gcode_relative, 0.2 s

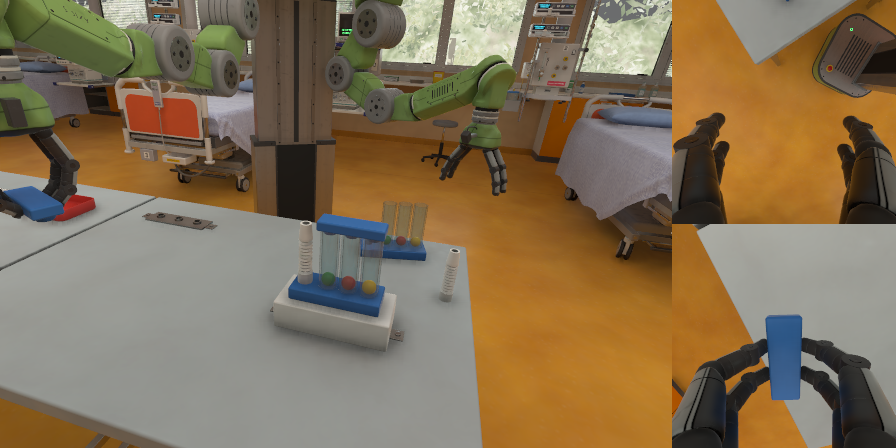R 564 -509 220, 0 0 -100, -58 81 0, 29, tips 18 -22 146, 18 24 146, -18 24 146, -18 -22 146. L 382 360 137, 1 0 -100, -91 -40 -1, 126, tips 18 74 147, 18 -74 147, -18 -74 147, -18 74 147. Base. Camera 1130 -274 415, -86 31 -41, 32 95 5

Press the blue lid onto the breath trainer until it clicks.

T1 G91 G1 X14.6 Y36.5 Z13.4 A0.0 B-0.1 C2.7 S14.3
